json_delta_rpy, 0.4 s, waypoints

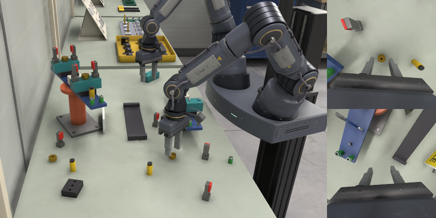R 393 -279 971, 0 0 -100, 94 33 0, 52. L 475 143 889, 0 0 -100, 87 50 0, 43. Base. Camera 938 1017 1536, -39 -80 -45, -91 41 4

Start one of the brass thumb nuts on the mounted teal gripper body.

{"right": {"position": {"x": 0.1, "y": 0.0, "z": 0.0}}, "left": {"position": {"x": -1.7, "y": 0.5, "z": -23.4}, "rotation": {"roll": -0.1, "pitch": 0.0, "yaw": 0.0}}}
